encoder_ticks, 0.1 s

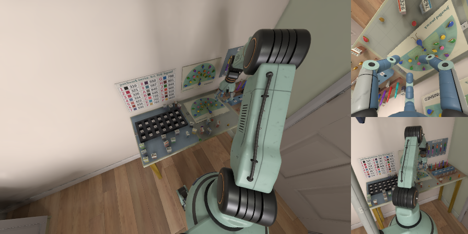R joints 39 36 86 6 52 -61, 432 -351 955, 0 0 -100, 95 32 0, 47, tips 0 -32 147, 27 16 147, -27 16 147. Torso joints 290. Base. Camera 38 180 1532, 54 -25 -81, -42 -91 0
2487,2463,3031,2113,2637,1356,47,0,-32,147,27,16,147,-27,16,147,290,0,0,2048

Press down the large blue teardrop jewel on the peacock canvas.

2511,2468,3000,2113,2664,1488,45,0,-31,147,27,15,147,-26,15,147,290,0,0,2048
